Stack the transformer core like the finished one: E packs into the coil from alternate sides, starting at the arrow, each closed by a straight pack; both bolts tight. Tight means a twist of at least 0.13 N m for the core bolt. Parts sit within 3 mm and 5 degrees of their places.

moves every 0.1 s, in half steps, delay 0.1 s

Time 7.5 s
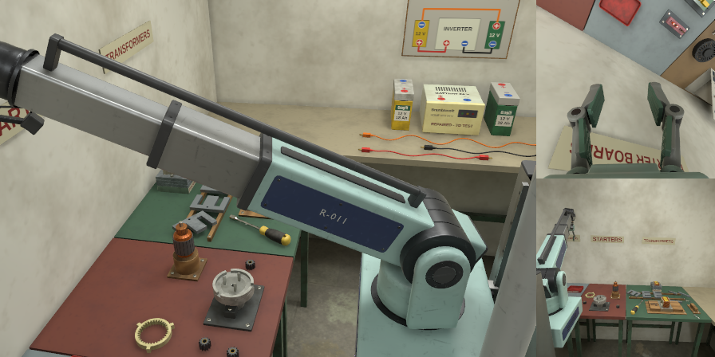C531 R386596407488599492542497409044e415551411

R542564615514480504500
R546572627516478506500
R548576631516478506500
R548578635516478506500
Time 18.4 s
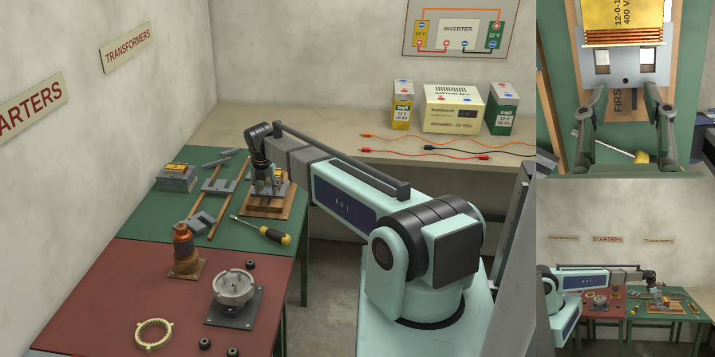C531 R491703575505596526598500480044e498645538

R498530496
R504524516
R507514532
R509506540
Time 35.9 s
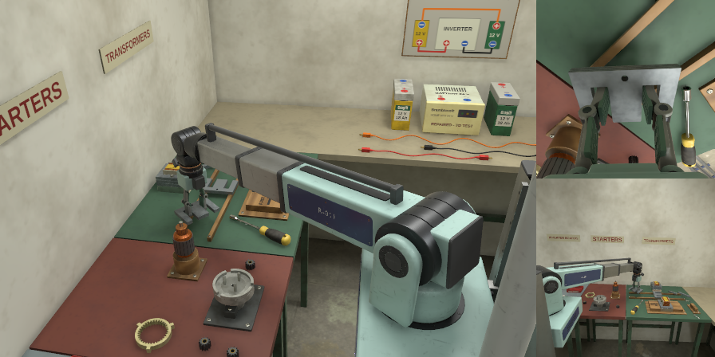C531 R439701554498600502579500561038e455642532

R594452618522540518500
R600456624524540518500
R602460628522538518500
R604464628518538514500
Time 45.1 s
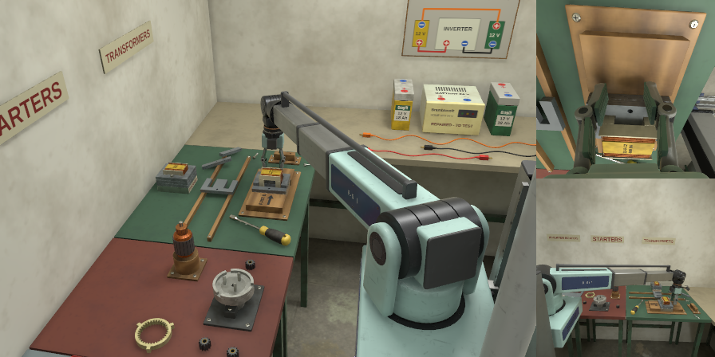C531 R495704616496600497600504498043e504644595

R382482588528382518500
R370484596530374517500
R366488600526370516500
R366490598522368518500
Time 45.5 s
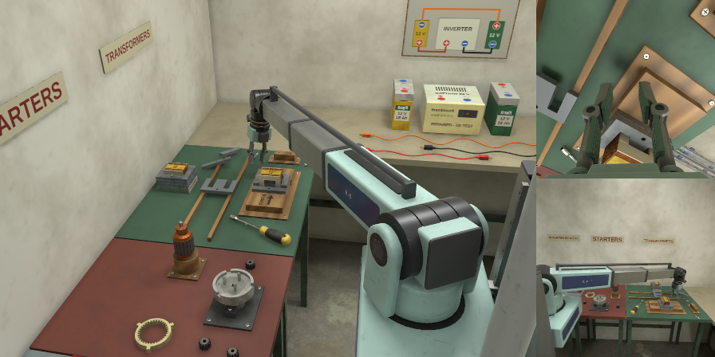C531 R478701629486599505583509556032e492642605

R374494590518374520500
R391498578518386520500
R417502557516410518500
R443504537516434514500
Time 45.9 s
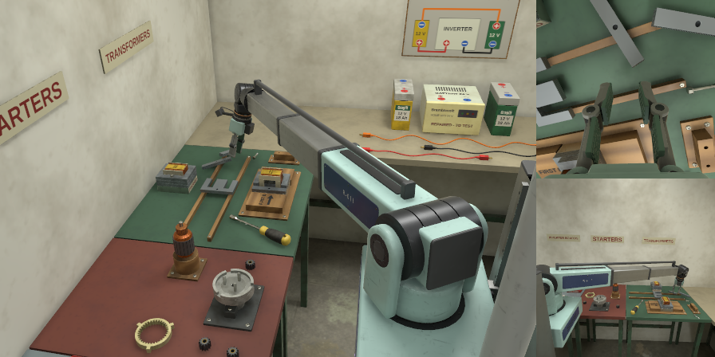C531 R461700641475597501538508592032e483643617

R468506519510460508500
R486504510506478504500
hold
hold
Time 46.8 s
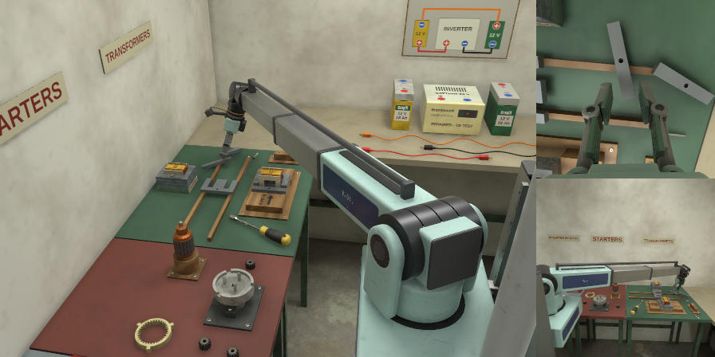C531 R453701646469595499508503600032e480644623

R488538498
R486542498
R488538500
R490532500
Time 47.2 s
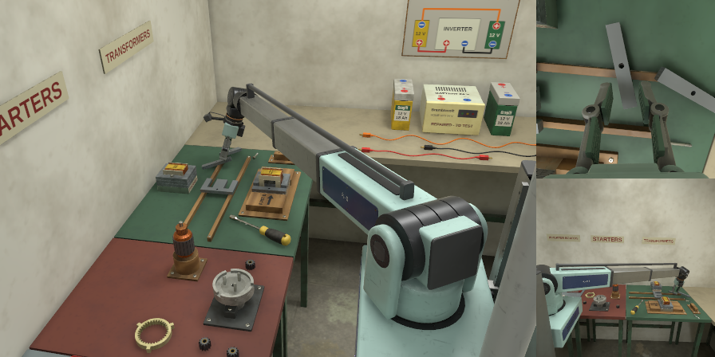C531 R451706646469595499508503600032e478648623

R492522500
hold
hold
hold
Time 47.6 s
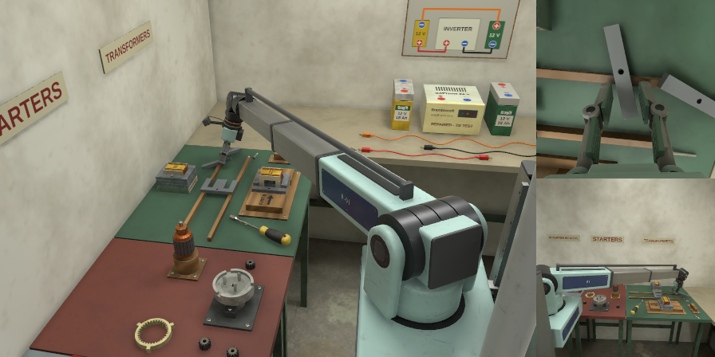C531 R450710646469595499508503600032e477652623

R500500500500500500468
hold
hold
hold
hold
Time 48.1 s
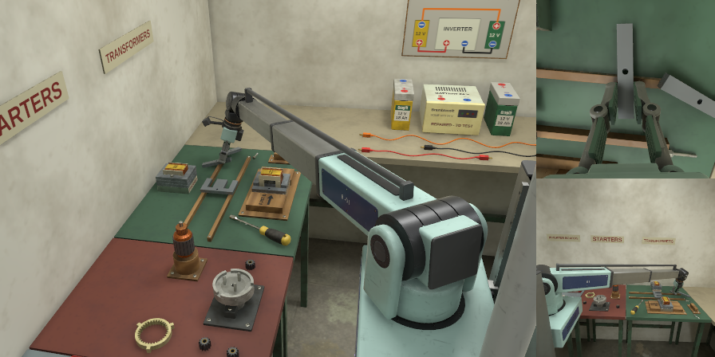C531 R450710646469595499508503600019e477652623

hold
R502490500
R502474500
R502460500
R500454500
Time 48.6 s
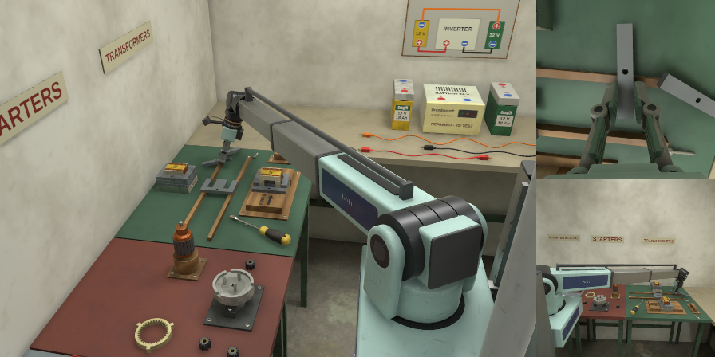C531 R450708646470595499508503600019e477651623

R500460500
hold
R500484500
hold
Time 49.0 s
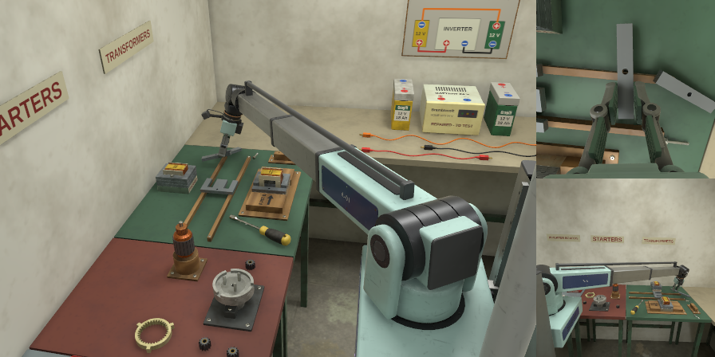C531 R450702646470595499508503600019e477646623

hold
hold
R510486488502502502500
R524472474504502502500
R547458449512504502500
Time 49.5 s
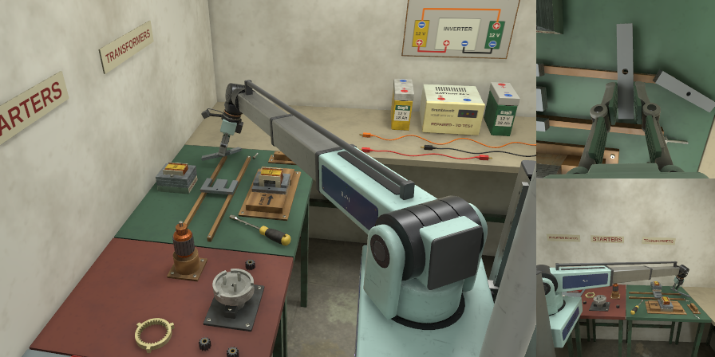C531 R450702646469595499508503600019e477645623

R567452427518506500500
R586454408524508494500
R598454396526510490500
R604458390526510486500
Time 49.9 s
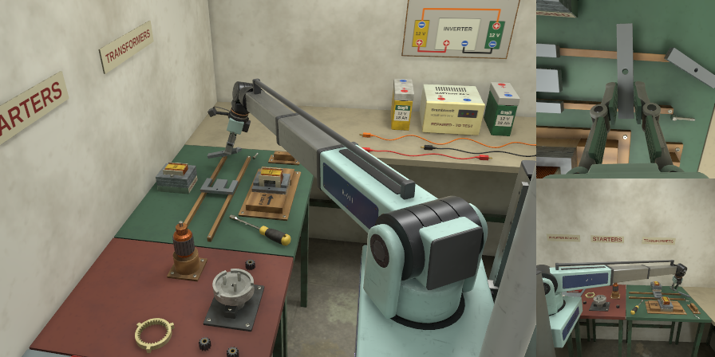C531 R461695635470595509511494599019e488638603

R606462388524508486500
R608466386518508488500
R608470384
R610474382502504500500
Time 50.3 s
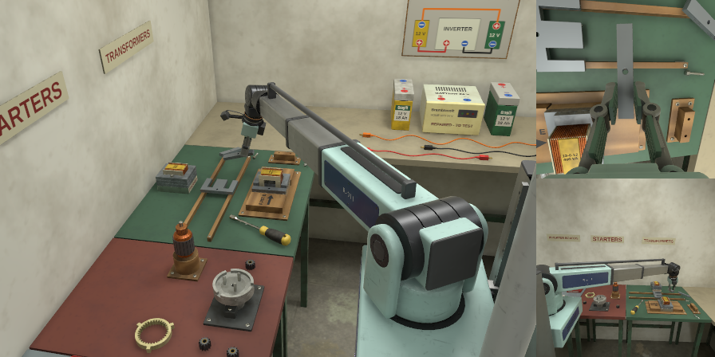C531 R477689618477595522515481597019e500633579

R610478382496502508500
R610482382488500518500
R608486382483500528500
R606492384481498534500
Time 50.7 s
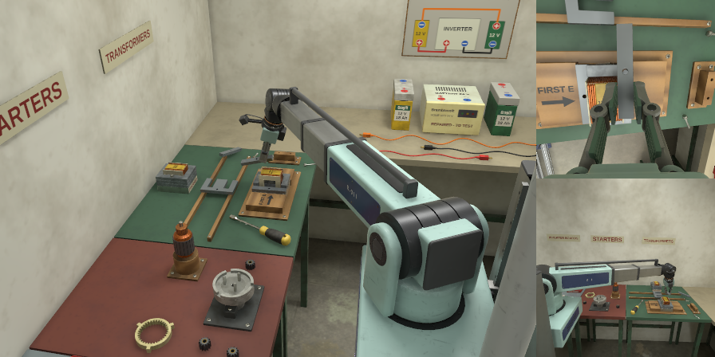C531 R494686600473594520517484597019e519631563

R602500390481498538500
R588510404483498536500
R573522425487498532500
R551534451492500524500
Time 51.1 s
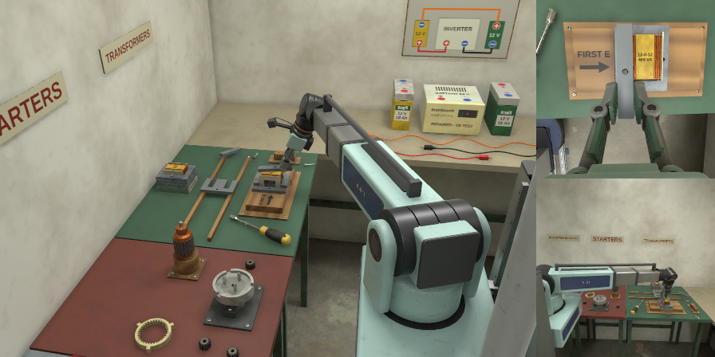C531 R509686583456589512518496598019e540635551

R532544477496500518500
R512560500
R498570520
R490568526
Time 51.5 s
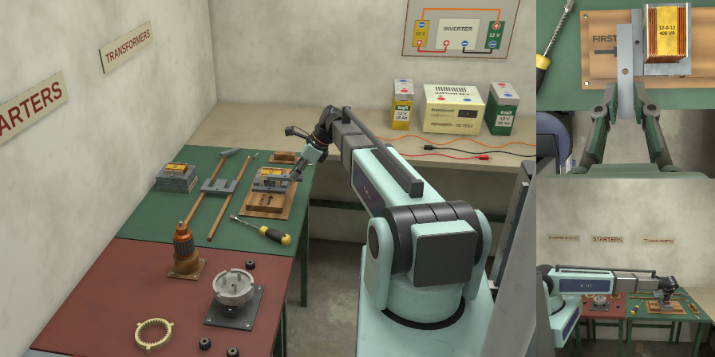C531 R514692579448585509518500598019e546640549

R488556526
R492536516
hold
hold
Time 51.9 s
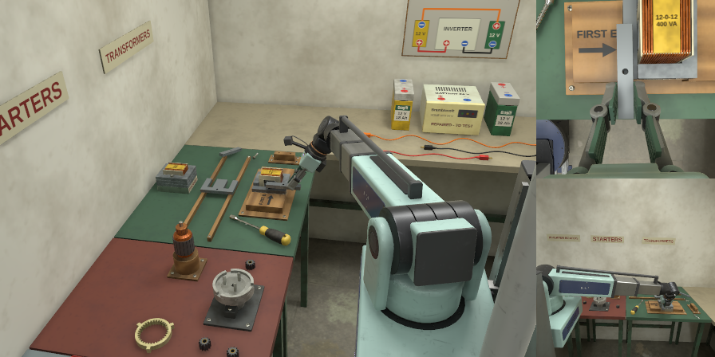C531 R512701583447585509518501598019e545649553

hold
R500500500
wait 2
R500502502
R500506506
R500510506
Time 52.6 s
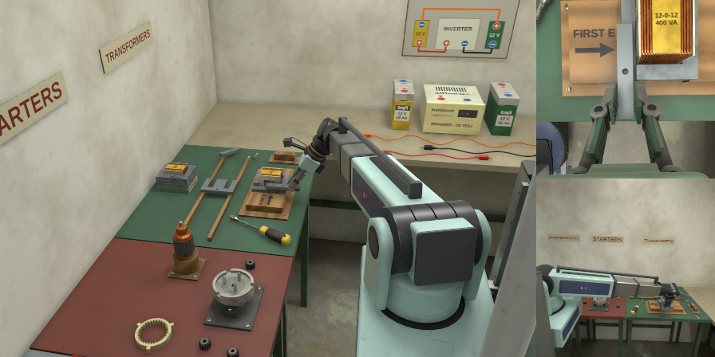C531 R512702583447585509518501598019e545650554

R500510506
hold
R500504502500502500510
R500502500500502500508
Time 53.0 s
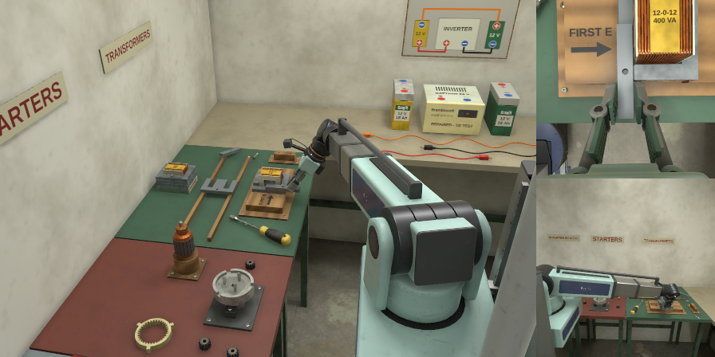C531 R512704584447585509518501598019e545651555

hold
hold
R500500500
hold
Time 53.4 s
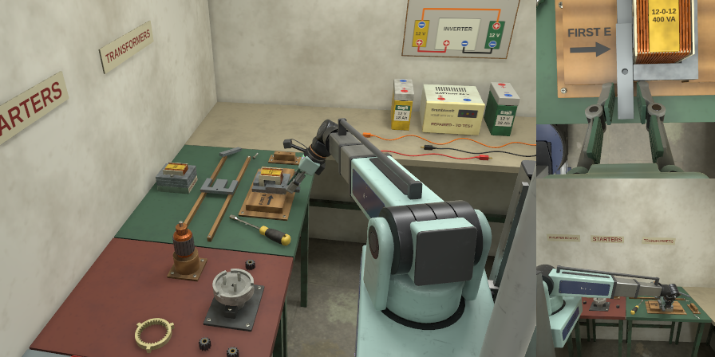C531 R512704584447585509519501598027e545651555

hold
R522500496498500490500
R542500493496500480500
R564500487495502472500
R570502485495502468500
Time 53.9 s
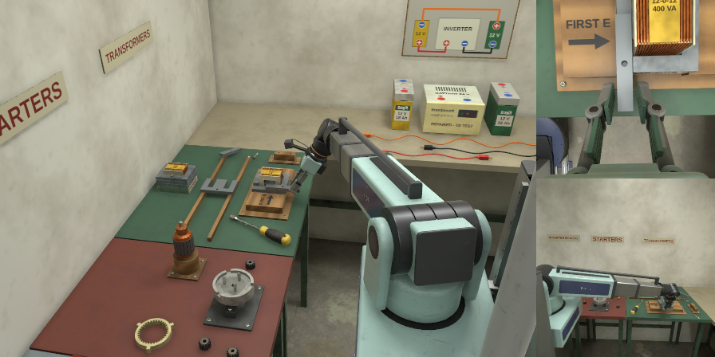C531 R515704584452587509519501598027e545650555

R560504481497502472500
R542504479496502478500
R520506472
R503506468
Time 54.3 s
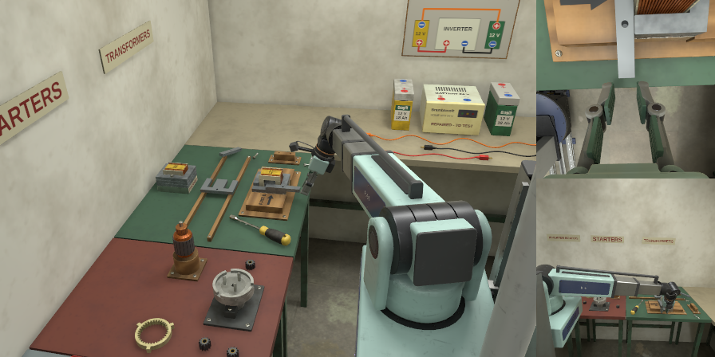C531 R524705580465594507520500598027e547647552

R486506474
R476504486
R470502497
R468502503
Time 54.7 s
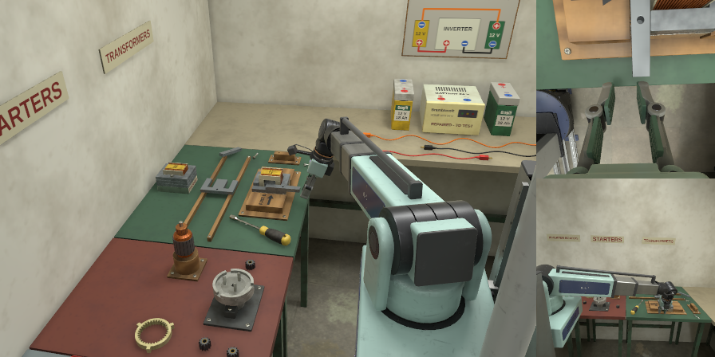C531 R522706577466594507520500598027e544648549

R466500505
R466500507
R466500507
R466500507
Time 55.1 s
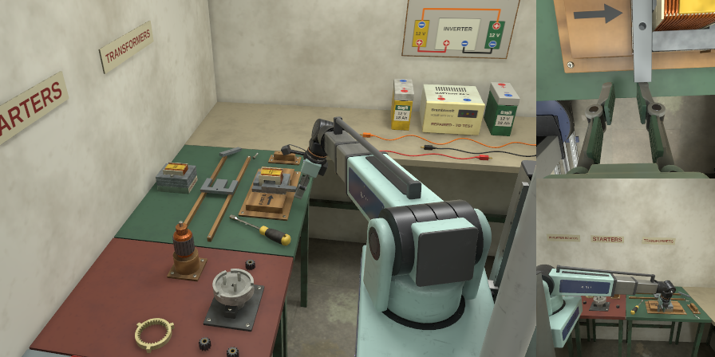C531 R517706578467594507520500598027e540648550

R468500507
R468500507
R472500505
R476500504
